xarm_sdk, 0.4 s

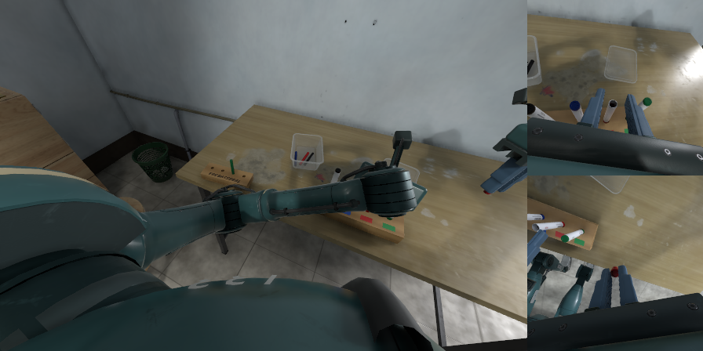R 513 -244 222, 0 0 -100, 56 -83 0, 12. L 510 -84 158, 80 -20 -57, -25 -97 -1, 32. Base. Camera 101 36 495, 62 31 -72, 45 -89 0
right.set_servo_cartesian([512.9, -244.5, 222.5, -179.9, 0.2, 34.0])
right.set_gripper_position(93)
left.set_servo_cartesian([509.8, -83.8, 157.6, -179.1, -55.2, -15.2])
left.set_gripper_position(247)
base.move(0.0, 0.0, 0.0)

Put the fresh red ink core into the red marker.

right.set_servo_cartesian([513.0, -182.3, 209.9, -180.0, 0.2, 34.0])
right.set_gripper_position(0)
left.set_servo_cartesian([488.3, -77.6, 164.6, -179.6, -66.0, -14.9])
base.move(0.0, -0.1, 0.0)
